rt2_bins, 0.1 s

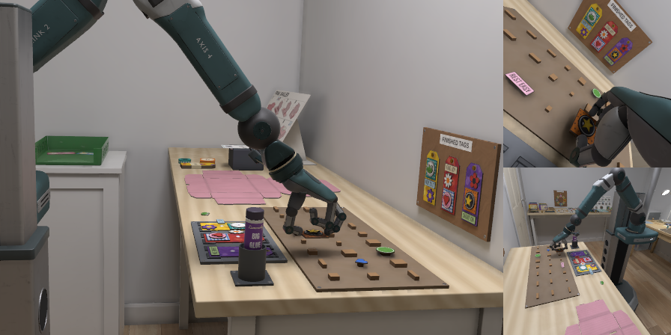R 59 -593 34, 0 0 -100, -2 -100 0, 25, tips 16 20 106, 16 76 108, 6 44 66. Base. Camera -941 -300 343, 97 -17 -17, -16 -99 4

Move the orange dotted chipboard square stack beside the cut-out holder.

0 128 127 123 128 128 128 196 128 128 128 128 128 128 128 128 128 128 128 128
